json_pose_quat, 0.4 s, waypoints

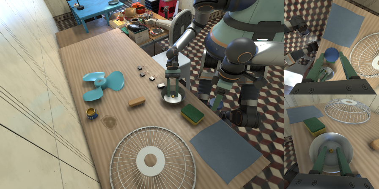R 257 -326 20, 77 14 -62, 18 -98 -1, 32. L 393 -146 170, -1 0 -100, 95 -32 0, 50. Camera 790 -279 647, -61 -26 -75, -27 96 -11
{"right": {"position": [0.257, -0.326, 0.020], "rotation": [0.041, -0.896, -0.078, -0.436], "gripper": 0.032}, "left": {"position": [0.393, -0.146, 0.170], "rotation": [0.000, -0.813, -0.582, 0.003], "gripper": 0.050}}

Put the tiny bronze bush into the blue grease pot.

{"right": {"position": [0.257, -0.326, 0.019], "rotation": [0.042, -0.896, -0.081, -0.436], "gripper": 0.000}, "left": {"gripper": 0.040}}
